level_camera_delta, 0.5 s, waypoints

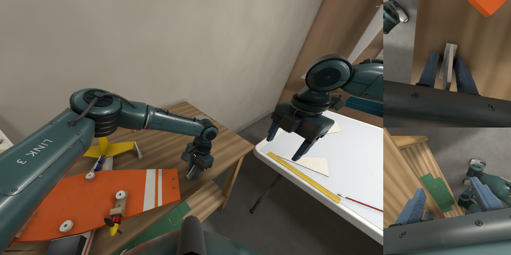R 270 284 272, 1 100 0, 41 -1 -91, 74. L 7 479 312, -21 97 -15, -57 0 82, 28. Base. Head 0 38. Camera 495, 0 62 79, 100 0 0

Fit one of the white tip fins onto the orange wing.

L500500500500500500486 B500500500
